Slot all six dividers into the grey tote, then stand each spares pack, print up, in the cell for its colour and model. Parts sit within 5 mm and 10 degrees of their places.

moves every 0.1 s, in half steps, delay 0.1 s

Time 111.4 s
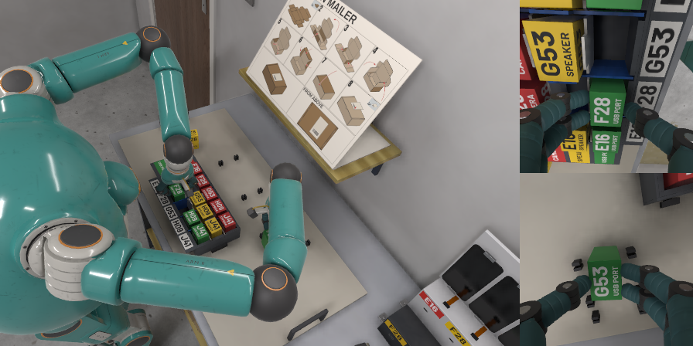C549 R537724391500600499466501594028t500477645i512521646m488522646e525656319 L465727426489597521413500451034t500526645i512475646m488475647e449641478

R463408511499472502500 L500462531499482495500t500504500i500495500m500495500
R436422522499452502500m500490497 L501464557497466489500e449466551
R406450533500428500500 L502478590497448486500
R385476541500410500500e504488544 L502492613496434484500t500501500
R374494544499402502500e504496560 L502500625494426483500i500499500
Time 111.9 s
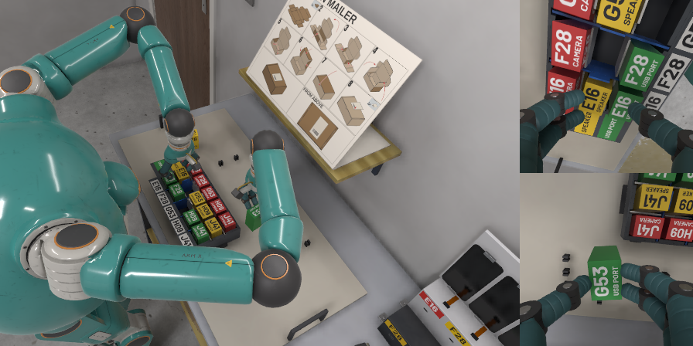C549 R521704397500600500430500571028t500477645i512521646m488521646e525647322 L466720441491598516432505427043t500531645i512470647m488470647e438634489

R374500544499402502500e500502574 L503500628493424484500t500501500
R374506544499402502500e495510583 L503504628492424486500
R375512542500402500500e490512592 L504508626492424486500
R383522540499406502500e484518593 L503516620493428489500
R394528537501416503500e480522588 L501522608492436493500
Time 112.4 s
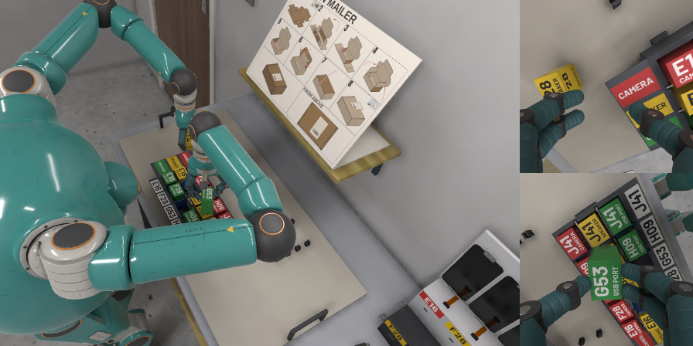C549 R487706409500600499401500488028t500477645i512521646m488521646e525648342 L467721474498600504497504400045t500532645i512470647m488470647e410635505

R424522527502440501500 L502518578494454494500
R454516515502464501500 L503512546496472495500
R480506507502482501500 L502504520499488497500
R492502502 L501502505500496500500
R500500500499500502500
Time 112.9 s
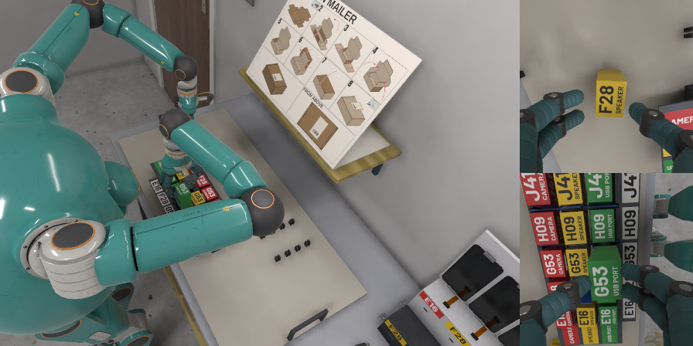C549 R473710414500600500414500449028t500477645i512521646m488521646e521651358 L468724489501600499527499404045t500532645i512469647m488470647e401637508

hold
hold
R500504504 L503504495
R500512507503500499500 L507508492501500498500
R501528505 L505514496
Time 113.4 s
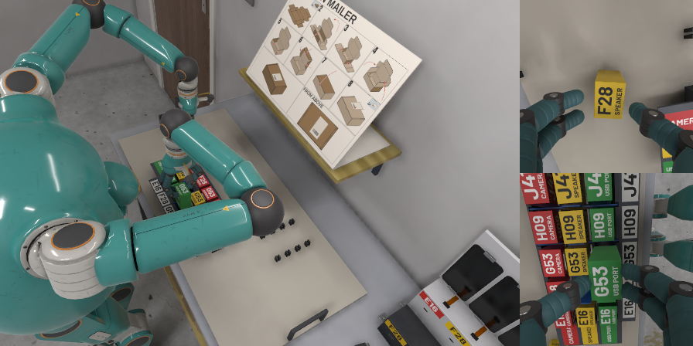C549 R473710414499600499414499449028t500477645i512521646m488521646e521652358 L468725489500600499528499404045t500532645i512469647m488470647e401638508

R501542503 L503516499t500496500i500504500m500504500
R500550500 L502512501i500505500m500505500
R500550500 L500508500t500496500i500505500m500505500
R500540500 Lt500496500i500505500m500505500
R500528500t500509497i500493498m500493498 Lt500496500i500505500m500505500
